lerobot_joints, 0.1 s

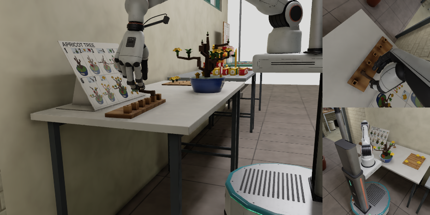R joints -45 61 51 -19 72 -70, 578 489 844, 11 -53 -84, -2 85 -53, 38, tips 21 37 177, 34 96 178, 9 96 178, -14 57 94, -30 55 84. Torso joints 526. Base. Camera 70 1471 945, 39 -90 -19, -92 -39 -2
{"j1.pos": -44.9, "j2.pos": 60.6, "j3.pos": 51.2, "j4.pos": -19.4, "j5.pos": 72.2, "j6.pos": -70.1, "grip.pos": 28, "thumb_x.pos": 21.5, "thumb_y.pos": 37.1, "thumb_z.pos": 176.6, "index_x.pos": 33.8, "index_y.pos": 95.7, "index_z.pos": 178.0, "middle_x.pos": 8.6, "middle_y.pos": 96.2, "middle_z.pos": 177.9, "ring_x.pos": -13.7, "ring_y.pos": 57.2, "ring_z.pos": 93.6, "little_x.pos": -30.2, "little_y.pos": 55.2, "little_z.pos": 84.4, "t1.pos": 525.9, "forward.pos": 0.0, "left.pos": 0.0, "turn_left.pos": 0.0}

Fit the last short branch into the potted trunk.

{"j1.pos": -44.6, "j2.pos": 60.5, "j3.pos": 52.7, "j4.pos": -18.8, "j5.pos": 70.6, "j6.pos": -69.9, "grip.pos": 23, "thumb_x.pos": 21.5, "thumb_y.pos": 42.1, "thumb_z.pos": 176.6, "index_x.pos": 33.8, "index_y.pos": 90.7, "index_z.pos": 178.0, "middle_x.pos": 8.6, "middle_y.pos": 92.2, "middle_z.pos": 177.8, "ring_x.pos": -13.8, "ring_y.pos": 57.3, "ring_z.pos": 93.8, "little_x.pos": -29.8, "little_y.pos": 55.2, "little_z.pos": 84.3, "t1.pos": 525.8, "forward.pos": 0.0, "left.pos": 0.0, "turn_left.pos": 0.0}
